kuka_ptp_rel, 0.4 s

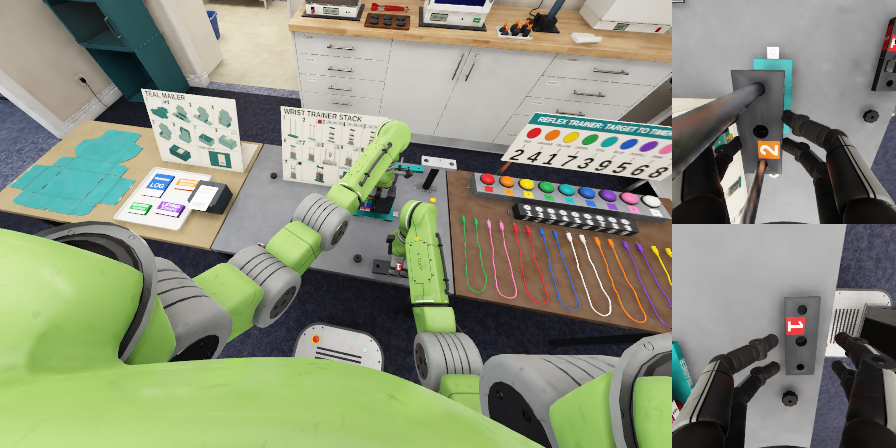R joints -11 -33 74 58 137 123 -34, 428 -133 63, -1 0 -100, -100 -4 1, 63, tips 18 -13 146, 18 66 147, -18 66 146, -18 -13 147. L joints -24 37 32 30 41 -121 66, 616 -37 148, 2 0 -100, -100 0 -2, 43, tips 18 3 146, 18 -56 147, -18 -56 147, -18 3 146. Torso joints 723. Base. Camera 101 12 793, 49 10 -87, 19 -98 0

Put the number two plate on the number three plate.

L: PTP_REL {A1 0.01, A2 0.25, A3 -1.60, A4 0.91, A5 -0.39, A6 0.68, A7 -0.40}
L: GRIP(28.2)
